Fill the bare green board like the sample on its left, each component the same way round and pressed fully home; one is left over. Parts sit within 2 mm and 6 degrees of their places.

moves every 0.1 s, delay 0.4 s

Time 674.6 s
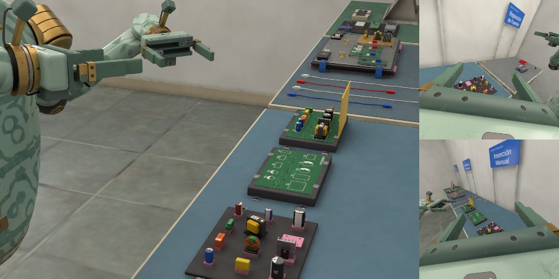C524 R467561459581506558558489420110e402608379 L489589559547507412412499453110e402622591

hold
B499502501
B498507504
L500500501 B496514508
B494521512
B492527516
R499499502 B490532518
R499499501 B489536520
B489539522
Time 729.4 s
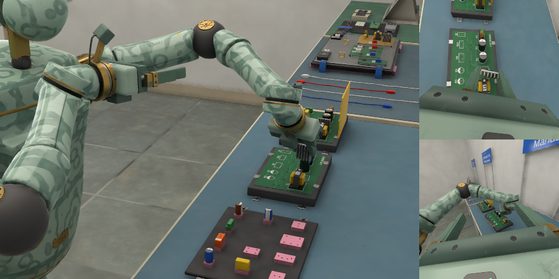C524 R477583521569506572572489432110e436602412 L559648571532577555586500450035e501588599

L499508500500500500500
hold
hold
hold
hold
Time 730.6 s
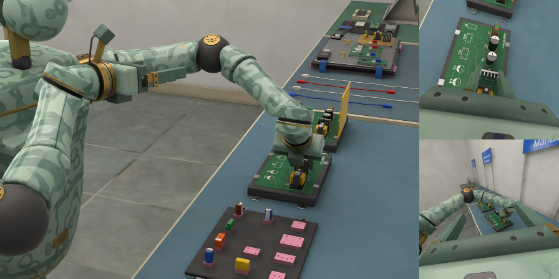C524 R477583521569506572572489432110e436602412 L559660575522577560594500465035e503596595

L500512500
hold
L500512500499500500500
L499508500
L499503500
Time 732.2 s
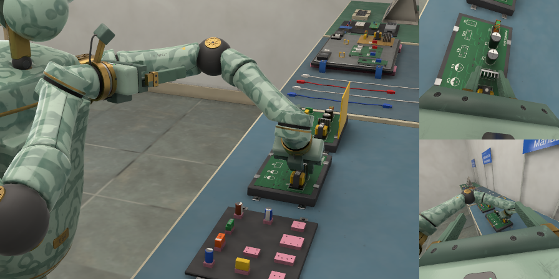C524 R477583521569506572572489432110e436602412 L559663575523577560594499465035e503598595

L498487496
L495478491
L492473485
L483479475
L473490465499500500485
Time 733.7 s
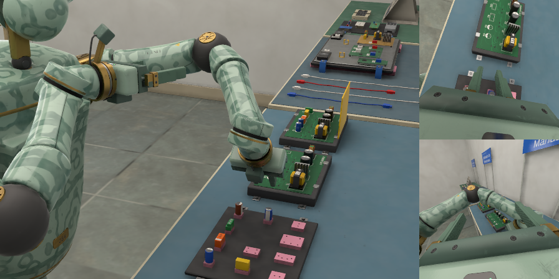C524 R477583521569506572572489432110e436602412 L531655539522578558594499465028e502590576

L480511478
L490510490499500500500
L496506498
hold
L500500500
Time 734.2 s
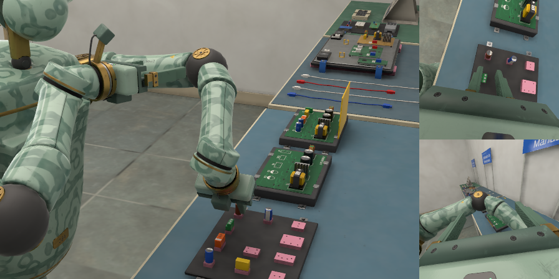C524 R477583521569506572572489432110e436602412 L513660520522579557594500465028e499595558

hold
hold
L500502501
L500504502499500501500
L501509503
L501512504
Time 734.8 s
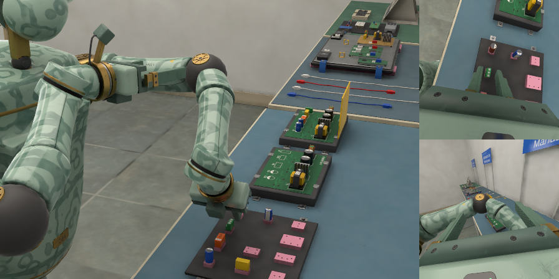C524 R477583521569506572572489432110e436602412 L512663518521580557594499465028e499597556

L501510504
L500506503
L500503501
L500501500500500500472
hold
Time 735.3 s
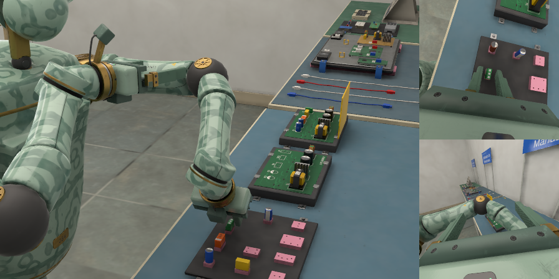C524 R477583521569506572572490432110e436602412 L513667520521580556594500465028e500600557

hold
hold
hold
hold
L499498501
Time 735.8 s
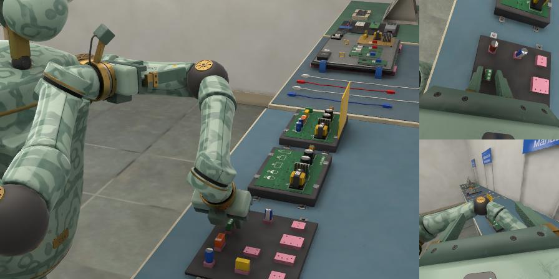C524 R477583521569506572572489432110e436602412 L513668520521580556594500465028e500601557

L499493501
L500486502
L504477509500504500500
L509470518500509500500
L514474531500515500500
L519482541501519500500
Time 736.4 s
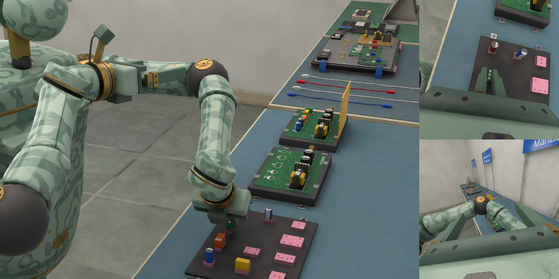C524 R477583521569506572572489432110e436602412 L513667520521580556594500465011e500600558

L522491546501521500500
L522496547501522500500
L522499547500523500500
L522500547500523499500
L521501546500522499500
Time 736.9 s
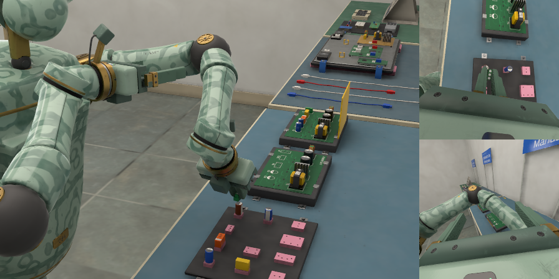C524 R477583521569506572572489432110e436602412 L519655532532580550585500447011e502589573

L521501546501522500500
L521501546501522500500
L520501546500522499500
L520501546500522499500
L520501546500523499500
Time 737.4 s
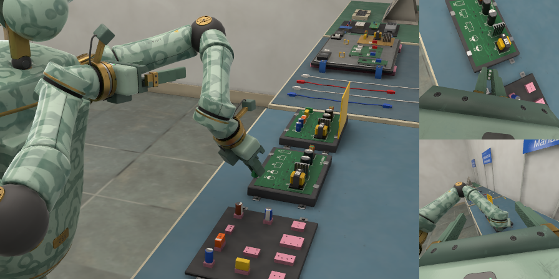C524 R477583521569506572572489432110e436602412 L531655557550580533556499417011e498587607

L520501545500523499500
L519501545499522500500
L519502545499522500500
L519503545500522499500
L517507542501521499500
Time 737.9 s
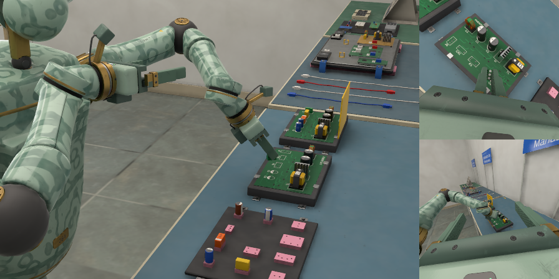C524 R477583521569506572572489432110e436602412 L543656581560579510516500401011e480597640

L514510536500518499500
L509511523500512499500
L504511511
L501506503501502500500
L500502500
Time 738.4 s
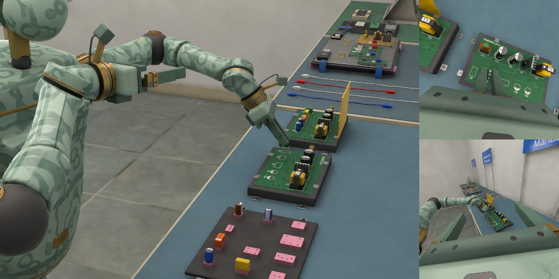C524 R477583521569506572572489432110e436602412 L553658605559579485476499403011e462608654

hold
hold
hold
hold
L499499499
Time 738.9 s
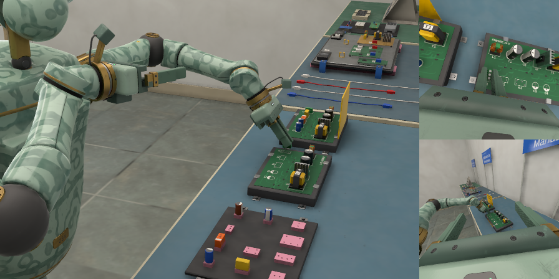C524 R477583521569506572572489432110e436602412 L556663611557579478465499406011e460610655

L499499498
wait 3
L499502501
L498504501
L498505501
L499506500
L499508500
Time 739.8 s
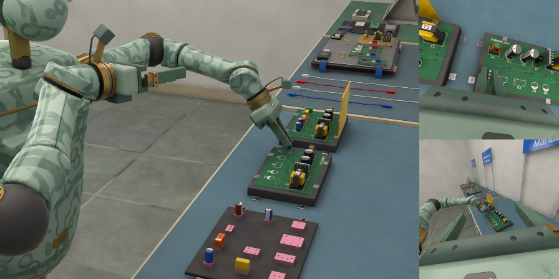C524 R477583521569506572572489432110e436602412 L556662611557579478465499406011e460610655

L499510500
L499511500500500501500
L499515500
L499516500
L499515500
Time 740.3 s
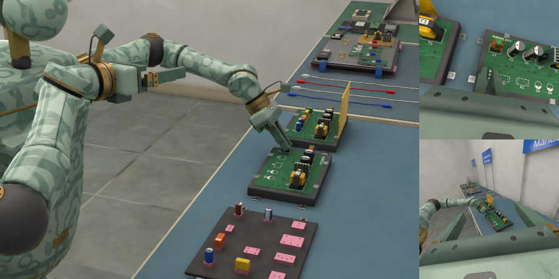C524 R477583521569506572572489432110e436602412 L556665611558579479465500406011e460610655

L499510500
L499506500
L500502499
L500499499
L500498499
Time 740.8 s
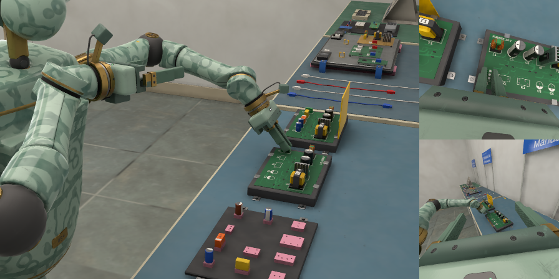C524 R477583521569506572572489432110e436602412 L555666611559578479465500406011e460610655

hold
hold
L499498499500500500510
L499498499500500500508
hold
hold
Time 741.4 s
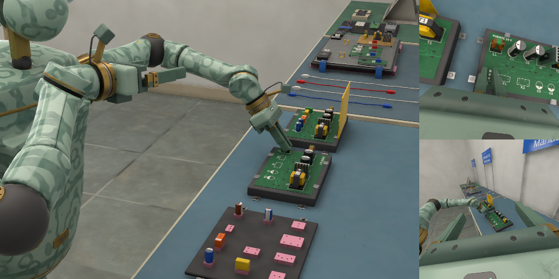C524 R477583521569506572572489432110e436602412 L556666611557579479465500406011e460610655

L499497501
L497491502
L493481501
L489472498500501500500
L486472486500506500500
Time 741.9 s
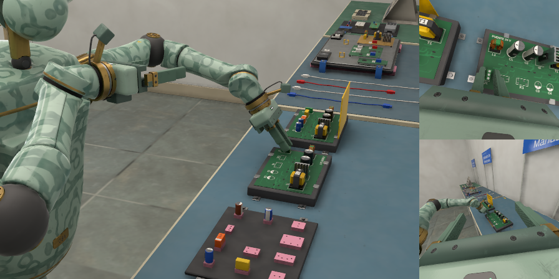C524 R477583521569506572572489432110e436602412 L555665611557579479465500406019e461610655

L484479466500513500500
L484489452500517500523
L486497445499519500500
L487501443499519500500
L487502443499519499500
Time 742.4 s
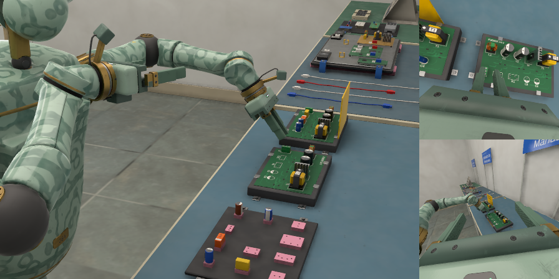C524 R477583521569506572572489432110e436602412 L551655609556579477462500407019e457611657

L486502444499520499500
L486503444499520500500e527487484
L486503444500519500500
L487502444500519500500
L486503444499520500500
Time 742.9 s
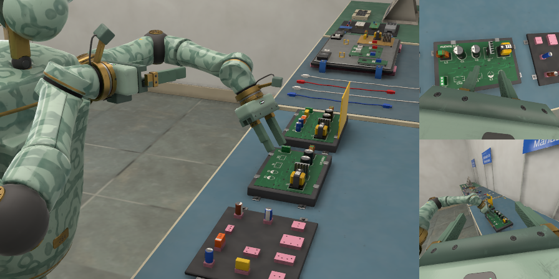C524 R477583521569506572572489432110e436602412 L543653581546579459434500425042e465607653

L486503445499520500500
L486502446499519500500
L486502445499519500500e528493465
L486502445499519499500
L486502446499519499500
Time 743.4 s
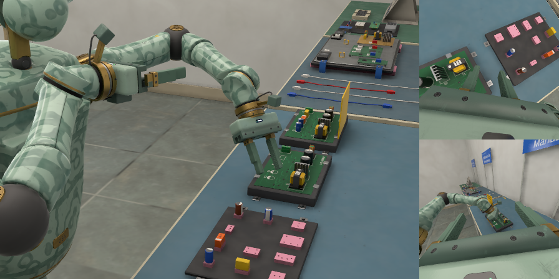C524 R477583521569506572572489432110e436602412 L536655551529579446412500453042e480601641

L486503447499519500500
L486503447499519500500
L486503446499519500500
L486503447499519500500
L486504449499518500500
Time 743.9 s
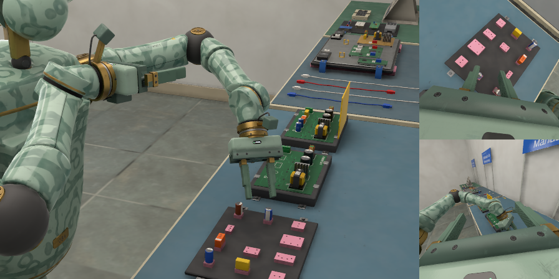C524 R477583521569506572572489432110e436602412 L528656522508578438401500487042e495599621

L487506453499516500500
L489507463499512500500
L493509477499507499500
L497507490
hold
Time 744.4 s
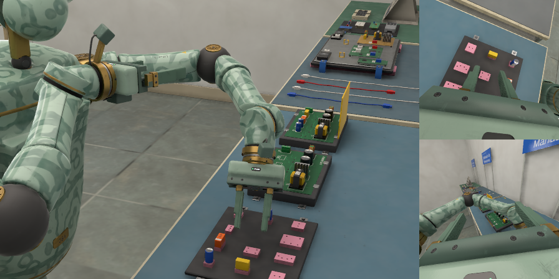C524 R477583521569506572572489432110e436602412 L520658494485578439403499522042e504604595

L500500500500500500500
hold
hold
L499502500
L499505499
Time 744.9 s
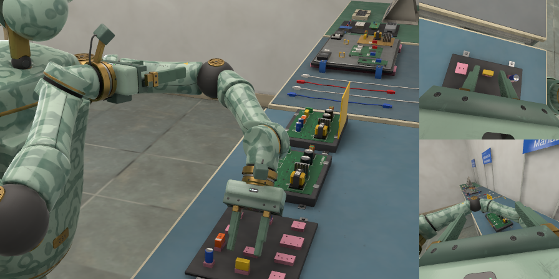C524 R477583521569506572572489432110e436602412 L517662482478577440406500534042e505608583

L498509497
L498511495e500503494
L498510496
L499507497
hold
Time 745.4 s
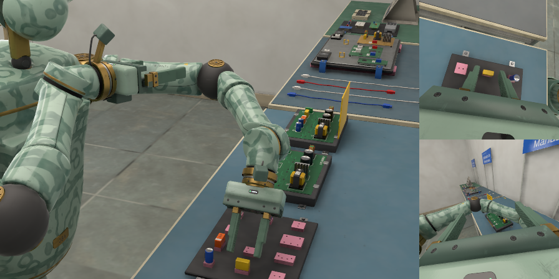C524 R477583521569506572572489432110e436602412 L517663482478577440406500534042e505608582

hold
hold
L499499500500500500460
L499499500500500500460
L499499500500500500472
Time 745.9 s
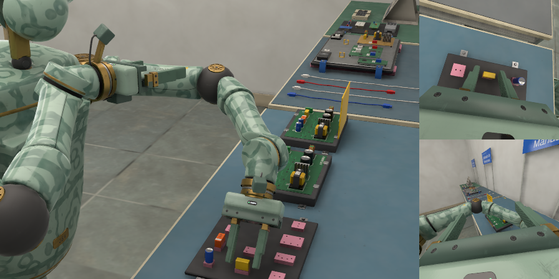C524 R477583521569506572572489432110e436602412 L516668480478577440406500534042e505610580

hold
L500496501
L500490501
L502483508500497500500
L505476520500492500500
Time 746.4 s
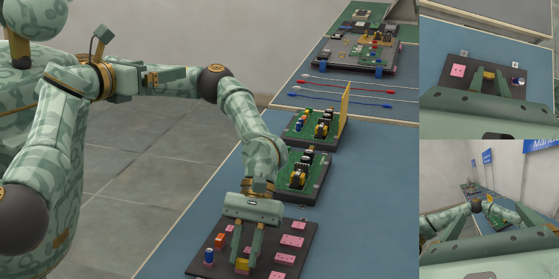C524 R477583521569506572572489432110e436602412 L516667480478577440406500534025e505610580

L510476534500487500500
L513483545500484500500
L514491550500482501500
L515496552500480501500
L515499552500480500500
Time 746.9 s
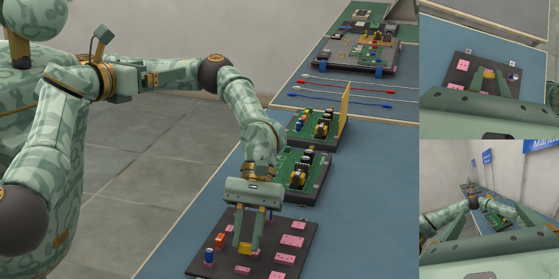C524 R477583521569506572572490432110e436602412 L518659486483577439404500527025e505606585

L515499553500480500500e481491545
L515499553500480500500
L515500553501480500500
L515500554501481500500
L516500554500481500500
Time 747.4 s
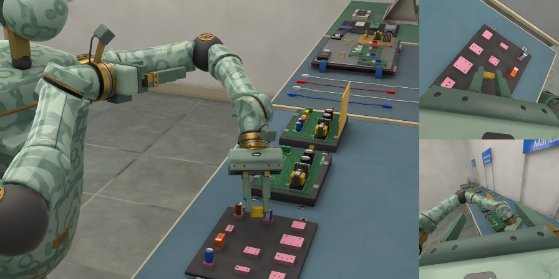C524 R477583521569506572572489432110e436602412 L526656513505577436400500492025e499600612

L515500554500480501500
L515500554501480501500e474504528
L515500555501480500500
L515499555500480500500
L515500555501480500500
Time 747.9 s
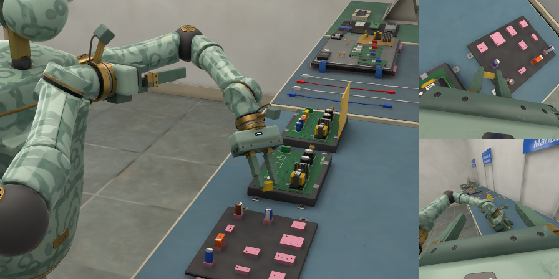C524 R477583521569506572572489432110e436602412 L535656542528576442410500456025e487599634

L516500555501480500500
L515500555501479500500
L514501555501479500500
L514504553501481499500
L513507550500483499500
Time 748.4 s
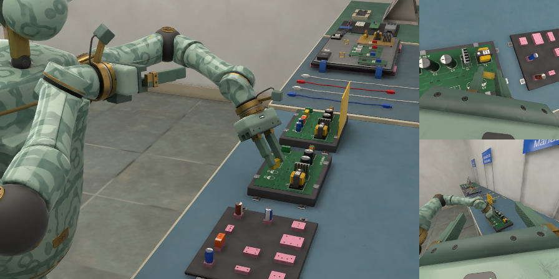C524 R477583521569506572572489432110e436602412 L544656571546577456432499427025e472604648

L509510538500486500500
L504512521500492500500
L502509508501497500500
hold
L500500499
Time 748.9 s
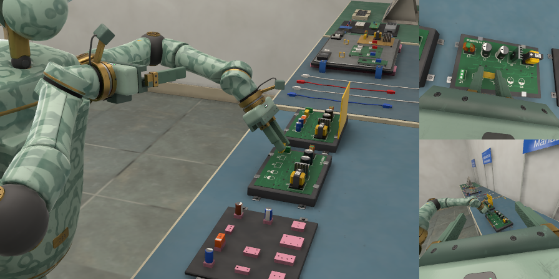C524 R477583521569506572572489432110e436602412 L551659598559577474461499408025e461609655

hold
hold
L500502500
L500504500
L500505500
L500506500
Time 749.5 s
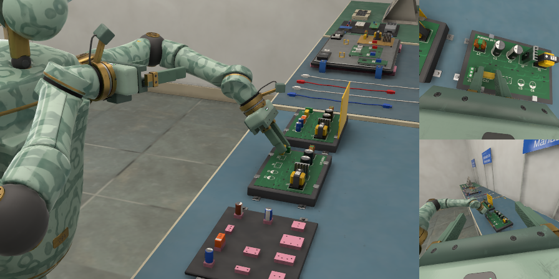C524 R477583521569506572572489432110e436602412 L552662602560577478465500406025e460609655

L500508500
L499511500
L499515500
L499519500
hold
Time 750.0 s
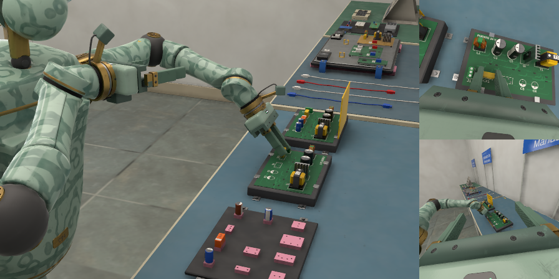C524 R477583521569506572572489432110e436602412 L552664602560577478465500406025e461609655

hold
L500515500
L500510500
L500507499
L500500499500500502500
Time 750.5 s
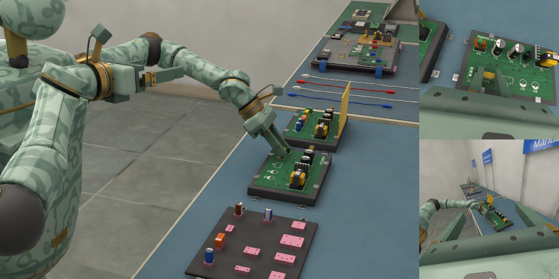C524 R476583521569506572572489432110e436602412 L552664602563575477466500406025e460610655

hold
hold
L500499499499500500510
L499499499499500500508
hold
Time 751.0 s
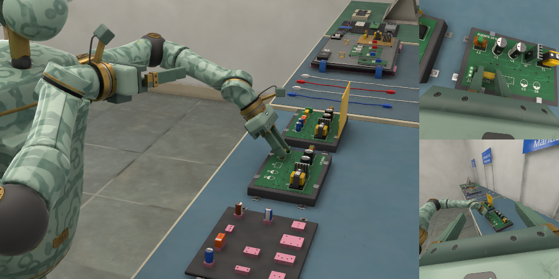C524 R477583521569506572572489432110e436602412 L552665602560577478466500406025e461610655

L499499500500500500500
L500498501
L498493501
L495487502
L491478502
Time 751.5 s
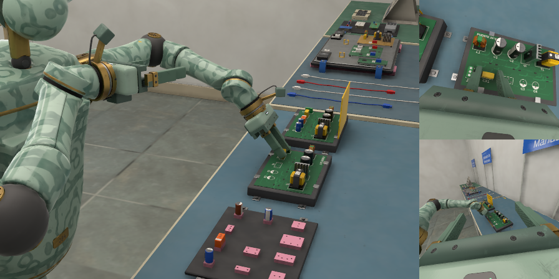C524 R477583521569506572572489432110e436602412 L552665602560577478466499406033e461609655

L488471500500501500500
L484473486500508500500
L480480468500515500496
L479491454500520501500
L479500447500523501500
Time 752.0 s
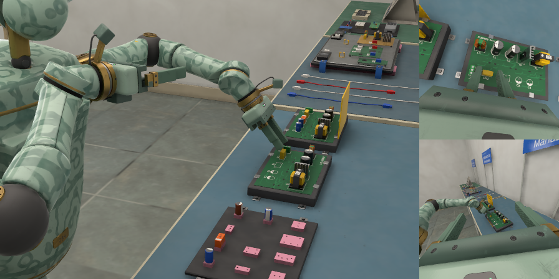C524 R477583521569506572572489432110e436602412 L550658602560577478466499406033e458610656

L480505445500525501500
L479505445500525500500
L479504445500525500500e526490486
L478504445500525500500e529487483
L479504445500524500500
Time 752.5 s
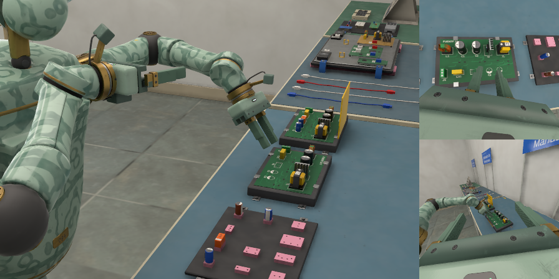C524 R477583521569506572572489432110e436602412 L539652582549578461438500422029e460609655

L479505446500524501500
L478505446500525501500
L478504447500525500500
L478505447500524500500e533492462
L478505447500524500500
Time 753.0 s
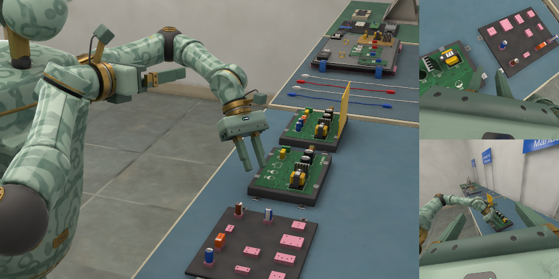C524 R477583521569506572572489432110e436602412 L528654553527578444410500457029e474603647

L479505448500524500500
L479506449500524500500
L480507452500522500500
L482509458500519500500
L487510471500513500500
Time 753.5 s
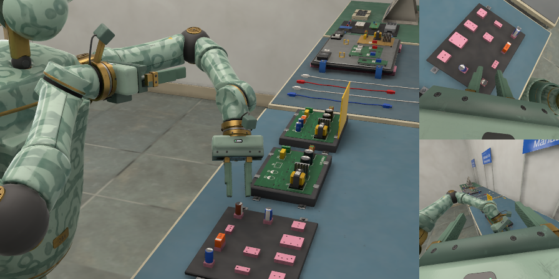C524 R477583521569506572572489432110e436602412 L515657522497579439400500505029e494599623

L493509484499506500500
L497505494499502499500
hold
L500500500500500500500
hold
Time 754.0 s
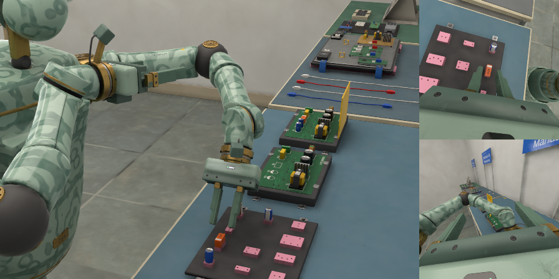C524 R477583521569506572572490432110e436602412 L507662504479579443406499534029e502602605

hold
hold
hold
L499499501
hold
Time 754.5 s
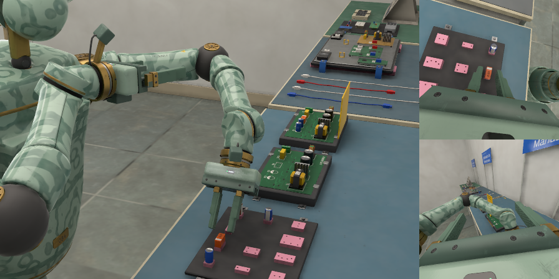C524 R477583521569506572572489432110e436602412 L507663503479579443406500534029e502604604

L499500501
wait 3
L500502499
L499504498
L498509497
L498511496
L499510497
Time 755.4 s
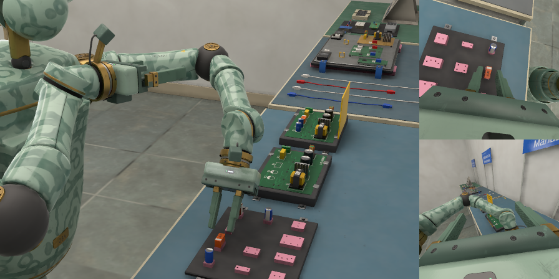C524 R477583521569506572572489432110e436602412 L507663504479579443406500534029e502604604

L499507498
hold
L499500500500500500471
hold
hold
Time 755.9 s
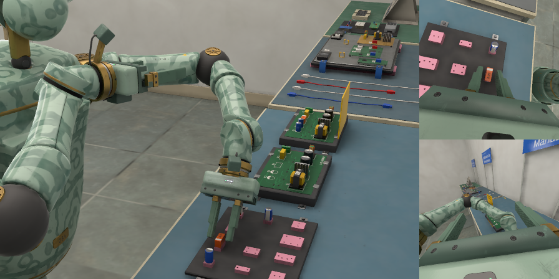C524 R477583521569506572572489432110e436602412 L506668502479579443406500534029e503606602

hold
L500498500
L500493500e500492500
L501487502500498499500e499488503
L505478509500490500500
L510473517500480500500
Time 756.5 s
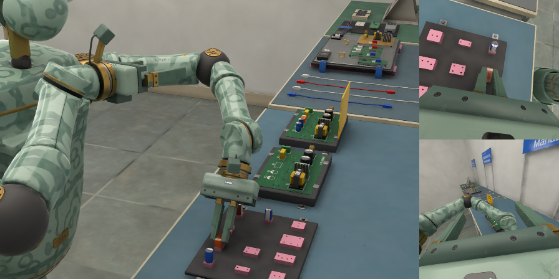C524 R477583521569506572572489432110e436602412 L506668502479579443406500534012e503607602

L515479526500472500500
L518488531500466500500
L520495533500464500500
L520498534500464500500
L519499535500463501500
